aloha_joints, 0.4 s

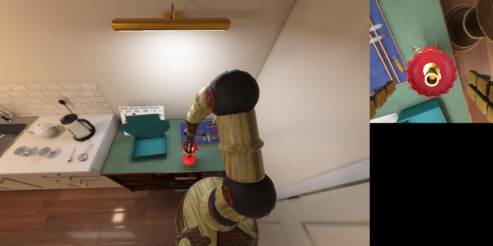R joints 7 3 34 115 1 28 -62, 441 -47 278, 0 0 -100, -81 58 1, 131. Torso joints 414. Base. Camera 46 162 1080, 58 -24 -78, -38 -93 0
[0.120, 0.050, 0.598, 2.001, 0.011, 0.493, -1.079, 0.99, 0.414, 0.000, 0.000, 0.000]

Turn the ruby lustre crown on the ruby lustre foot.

[0.123, 0.108, 0.643, 1.979, 0.012, 0.412, -1.083, 0.99, 0.414, 0.000, 0.000, 0.000]
